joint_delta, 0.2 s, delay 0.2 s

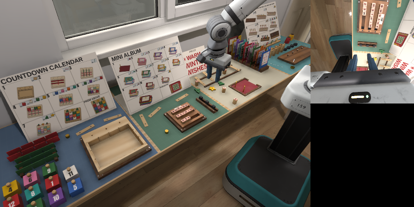R joints 47 26 110 -10 51 139, 359 -364 956, -17 -1 -99, 0 -100 1, 30. Torso joints 504. Base. Camera 1018 -24 1416, -51 -56 -65, -72 69 -3

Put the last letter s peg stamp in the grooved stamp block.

R615384606467484310500 B500500500
